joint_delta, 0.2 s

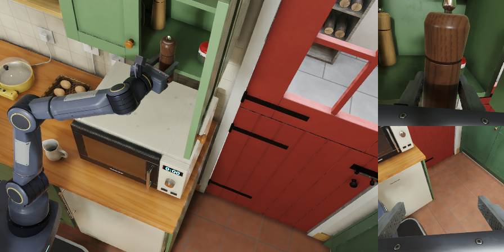R joints -2 -12 -17 84 26 88 105, 371 -281 1355, 41 65 -64, 85 -53 1, 110. L joints -7 4 -15 58 89 -68 60, 401 615 1540, 20 97 -14, 98 -20 0, 48. Torso joints 577. Camera 649 -112 2327, -10 55 -83, 93 35 12

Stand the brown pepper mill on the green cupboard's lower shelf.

L501499499503498502503491
